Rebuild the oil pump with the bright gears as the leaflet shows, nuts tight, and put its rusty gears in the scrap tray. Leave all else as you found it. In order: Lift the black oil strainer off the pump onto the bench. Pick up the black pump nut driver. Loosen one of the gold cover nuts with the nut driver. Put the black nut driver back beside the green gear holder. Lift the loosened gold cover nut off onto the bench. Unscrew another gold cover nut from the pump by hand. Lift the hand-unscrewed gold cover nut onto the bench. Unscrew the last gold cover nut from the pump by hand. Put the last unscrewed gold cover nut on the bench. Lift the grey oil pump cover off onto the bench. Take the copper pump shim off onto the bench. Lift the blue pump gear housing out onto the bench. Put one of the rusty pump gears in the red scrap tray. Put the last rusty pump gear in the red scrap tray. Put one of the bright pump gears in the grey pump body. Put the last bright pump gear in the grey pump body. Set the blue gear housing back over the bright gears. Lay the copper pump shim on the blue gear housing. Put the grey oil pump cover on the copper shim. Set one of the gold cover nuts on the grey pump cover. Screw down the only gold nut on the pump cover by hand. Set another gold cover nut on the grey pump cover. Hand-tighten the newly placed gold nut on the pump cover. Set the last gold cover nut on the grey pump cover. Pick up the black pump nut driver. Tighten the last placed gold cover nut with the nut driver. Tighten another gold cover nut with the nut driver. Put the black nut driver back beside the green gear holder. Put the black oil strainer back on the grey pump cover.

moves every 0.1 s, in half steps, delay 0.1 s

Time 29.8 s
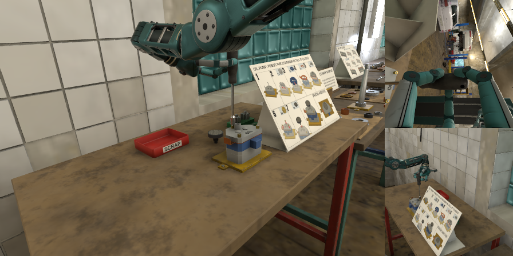C520 R528514423600508495504419442031t500480650i518510650m474515650e515495366

Rt498512495i469496484m542481470
R501502497t498512494i469496484m542481470
R499504496t498512494i469496484m542481470
R499506496500498500500t498512494i469496484m542481470
R499508498500494500500t498512494i469496484m542481470
R498508497500478500500t498512494i469496484m542481470
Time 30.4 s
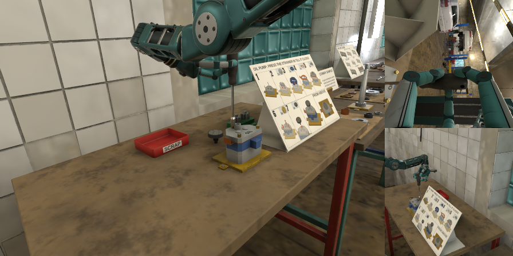C520 R528515422600508497505419442031t500480650i518510650m474515650e516497365

R497506495500464500500t498512494i469496483m542481470
R496508493500454500500t498512494i469496483m542481470
R497508495500444500500t498512494i469496483m542481470
R497508492499436498500t498512494i469496483m542481470
R499508491499428498500t498512494i469496483m542481470
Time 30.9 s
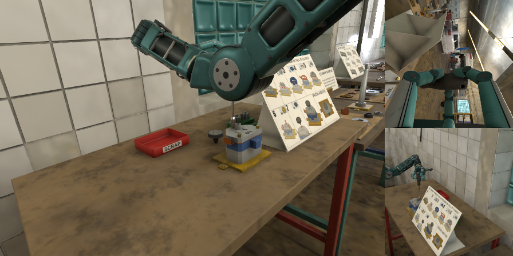C520 R527515422592508538528419448031t500480650i518511650m474515650e524519349

R500508490499420498500t498512494i468496483m542482470
R502508492500414500500t498512494i468496483m542482470
R503508491500410500500t498512494i468496483m542482470
R506510491497408499500t498512494i468496483m542482470
R507510493497408499500t498512494i468496483m542482470
